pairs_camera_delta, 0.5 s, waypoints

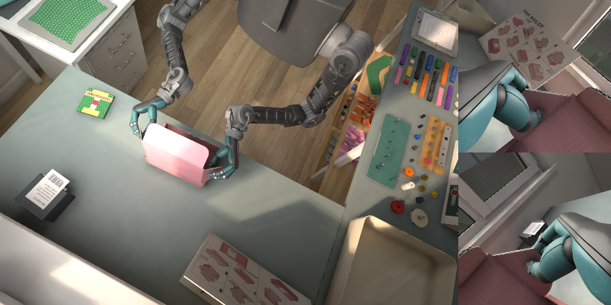R -289 -62 911, -10 100 -2, -99 -10 -11, 0, tips 17 42 122, 21 54 125, 4 56 125, -13 62 120. L -61 66 900, -80 59 3, -57 -79 22, 0, tips 17 -40 122, 20 -53 124, 3 -55 125, -12 -60 121. Base. Camera 1814, 13 -34 -93

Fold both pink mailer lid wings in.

R: position x=+31 y=+17 z=+4 rotation rx=-0.6 ry=+2.5 rz=+5.6 thumb thumb_x=+1 thumb_y=+16 thumb_z=-7 index index_x=-1 index_y=-15 index_z=-7 middle middle_x=+1 middle_y=-8 middle_z=-3 ring ring_x=+0 ring_y=+0 ring_z=+0 | L: position x=-27 y=-18 z=+5 rotation rx=+1.2 ry=-2.2 rz=-6.1 thumb thumb_x=+0 thumb_y=-13 thumb_z=-5 index index_x=+0 index_y=+13 index_z=-5 middle middle_x=+1 middle_y=+12 middle_z=-5 ring ring_x=+0 ring_y=+1 ring_z=+0 | base forward=+0 left=+0 turn_left=+0.0
